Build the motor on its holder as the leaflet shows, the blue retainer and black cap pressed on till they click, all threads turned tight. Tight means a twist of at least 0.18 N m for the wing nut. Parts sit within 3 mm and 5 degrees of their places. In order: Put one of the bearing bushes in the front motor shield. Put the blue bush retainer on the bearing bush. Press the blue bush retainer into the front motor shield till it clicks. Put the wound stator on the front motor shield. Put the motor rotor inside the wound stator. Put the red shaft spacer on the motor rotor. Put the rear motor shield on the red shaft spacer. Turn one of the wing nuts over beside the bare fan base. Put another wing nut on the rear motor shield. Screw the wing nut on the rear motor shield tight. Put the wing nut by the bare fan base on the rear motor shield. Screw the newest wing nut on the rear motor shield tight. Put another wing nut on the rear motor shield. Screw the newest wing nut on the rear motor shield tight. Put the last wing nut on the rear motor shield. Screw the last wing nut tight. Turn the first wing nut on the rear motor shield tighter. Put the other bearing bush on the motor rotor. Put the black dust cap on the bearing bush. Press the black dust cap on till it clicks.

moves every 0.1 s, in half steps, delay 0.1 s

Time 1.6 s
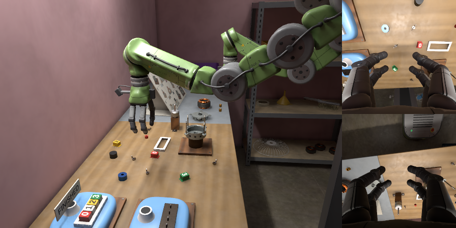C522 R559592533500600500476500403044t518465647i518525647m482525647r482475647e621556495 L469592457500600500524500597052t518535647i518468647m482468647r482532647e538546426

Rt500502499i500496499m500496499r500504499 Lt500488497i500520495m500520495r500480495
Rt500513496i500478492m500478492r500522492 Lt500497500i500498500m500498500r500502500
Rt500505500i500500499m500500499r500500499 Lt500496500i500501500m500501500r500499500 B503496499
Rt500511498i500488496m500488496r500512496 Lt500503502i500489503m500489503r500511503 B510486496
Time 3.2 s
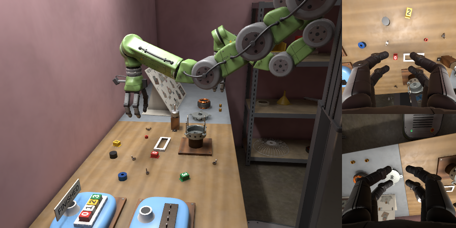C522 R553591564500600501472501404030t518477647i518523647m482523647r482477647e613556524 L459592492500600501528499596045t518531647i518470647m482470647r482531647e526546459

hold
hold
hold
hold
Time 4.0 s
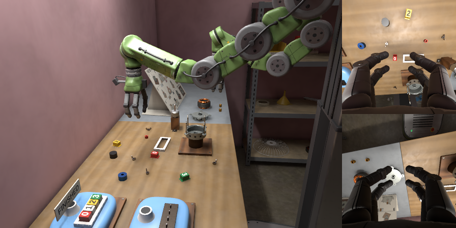C522 R551592567501600500470500405030t518477647i518523647m482523647r482477647e611556525 L458593491499600500527500596045t518531647i518470647m482470647r482531647e526547459

R460536558494526485500e434480549 L482540434504484514500
R486544564493532484500e444480550 L481548419503482515500
R518550566493534484500 L479550413503480518500
R545552565491532485500 L478548410503480518500
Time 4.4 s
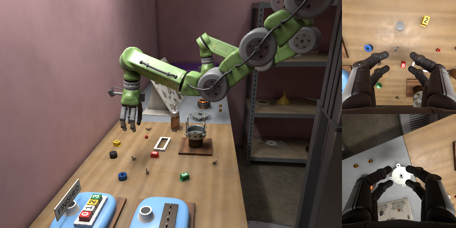C522 R545600577511599494455500411030t518477647i518523647m482523647r482477647e599552535 L454601480491600502517500599045t518531647i518470647m482470647r482531647e531555451

R559554564490532484500 L480550411502480520500
R565554563490532484500 L477552414500478518500
R563554562489530485500 L478552417500478518500
R561550558489528488500 L479548421499482517500
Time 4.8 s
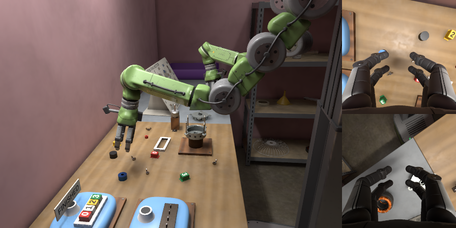C522 R557612592521596481433500426030t518477647i518523647m482523647r482477647e595553544 L448613459476597501500499600045t518531647i518470647m482470647r482531647e537562442

R555544553490526490500 L483542429499484514500
R544534541492520491500 L485530446498488512500
R530522527495514493500 L491520464498492509500
R517510511 L497510479
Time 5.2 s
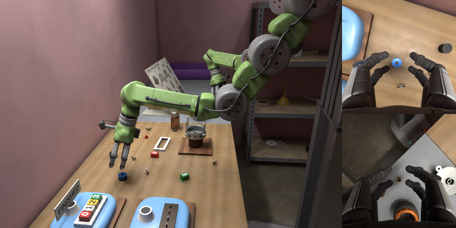C522 R567621602524592469421500438030t518477647i518523647m482523647r482477647e593554555 L444621446467595497490500599046t518531647i518470647m482470647r482531647e541565436

R506502502 L501504493500498503500
hold
hold
hold
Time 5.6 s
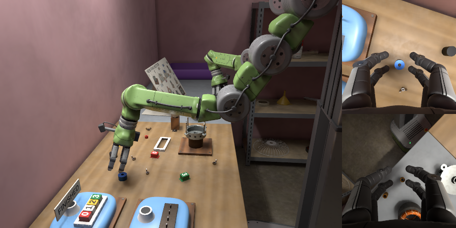C522 R568622603524592469420500440030t518477647i518523647m482523647r482477647e593554557 L444622445466594496488500599046t518531647i518470647m482470647r482531647e542566436

hold
hold
L502498501
hold
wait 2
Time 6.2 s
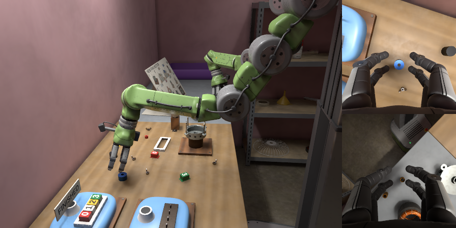C522 R568622603524592469420500439030t518477647i518523647m482523647r482477647e593554557 L444622445466594496488500599046t518531647i518470647m482470647r482531647e542566436

R497510495
R491524492499502502500
R489536491
R491540495
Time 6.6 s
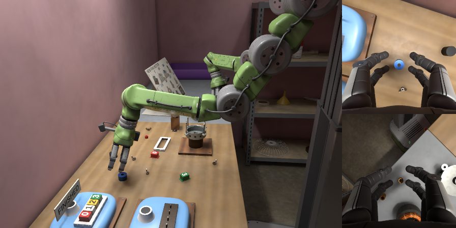C522 R567625602523592468420500440030t518477647i518523647m482523647r482477647e593556557 L444622445466594496488500599046t518531647i518470647m482470647r482531647e542566436

R497538497
R500528497
R503516497
R503504497
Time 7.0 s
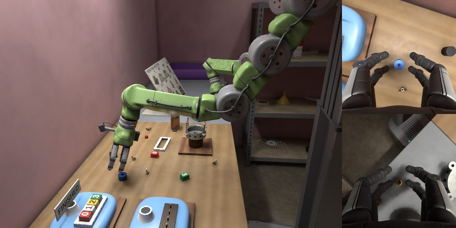C522 R566633602523592468420500440030t518477647i518523647m482523647r482477647e592559558 L444622445466594496488500599046t518531647i518470647m482470647r482531647e542566436

hold
hold
Rt500503500i500497500m500497500r500503500
R501500498501498498500t500505500i500495500m500495500r500505500
Rt500505500i500495500m500495500r500505500
